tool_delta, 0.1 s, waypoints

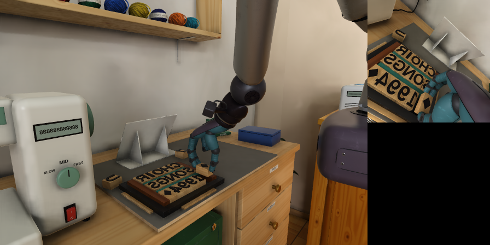R 51 234 571, 0 100 0, -71 0 70, 37, tips 15 19 124, 23 72 126, 6 72 125, -10 43 56, -22 42 51. Base. Camera 1062, 0 20 98, 100 1 0

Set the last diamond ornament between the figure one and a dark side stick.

R500500500499500502485t501513498i500494499m500495499r500499500l501499501 B500500500
